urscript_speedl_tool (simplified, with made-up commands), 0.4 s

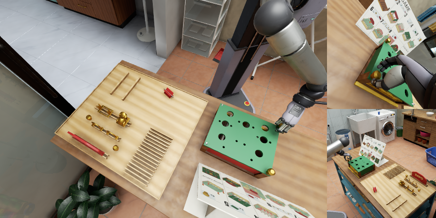R 465 630 262, 0 100 1, -62 1 -78, 30, tips 12 18 104, 20 61 105, 6 61 105, -8 34 55. Base. Camera 748, -2 88 48, 100 3 0

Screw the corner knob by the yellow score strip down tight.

speedl(in_tool([-0.001, -0.006, -0.001, 0.02, -0.02, -1.97]), a=5)
rq_move(159)
set_thumb([0.000, 0.000, 0.000])
set_index([0.000, 0.000, 0.000])
set_middle([0.000, 0.000, 0.000])
set_ring([0.000, 0.000, 0.000])
set_base([0.000, 0.000, 0.000])
